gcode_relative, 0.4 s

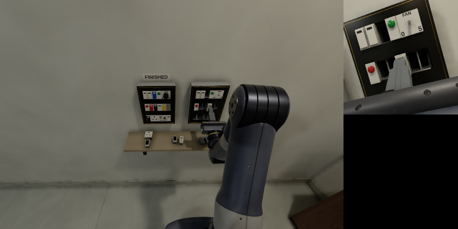R 562 -54 1038, 93 0 36, 0 -100 0, 0. Base. Camera 26 152 1459, 77 -1 -64, -2 -100 0

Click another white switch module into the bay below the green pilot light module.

G91 G1 X14.4 Y-0.7 Z0.9
M100 (base) -0.4 0.0 0.0
